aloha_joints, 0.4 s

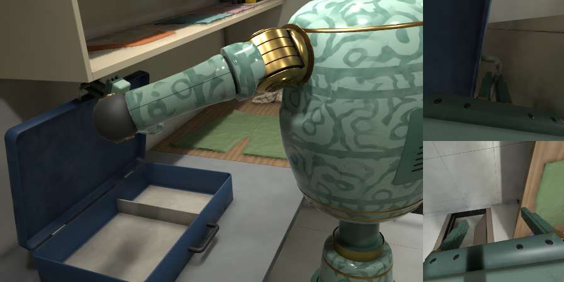R joints -1 6 16 120 35 -122 76, 360 -410 183, 27 -32 -91, 77 64 0, 110. L joints 55 70 -79 106 -18 -100 56, 526 488 483, 74 51 43, -36 -24 90, 10. Torso joints 468. Base. Camera -601 719 748, 81 -43 -39, -50 -86 -9
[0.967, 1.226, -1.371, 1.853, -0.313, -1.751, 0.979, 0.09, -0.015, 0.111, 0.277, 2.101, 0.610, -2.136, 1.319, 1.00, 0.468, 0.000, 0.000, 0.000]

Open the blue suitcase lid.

[0.973, 1.203, -1.377, 1.791, -0.333, -1.707, 0.999, 0.07, -0.009, 0.109, 0.274, 2.097, 0.607, -2.139, 1.321, 1.00, 0.468, 0.000, 0.000, 0.000]
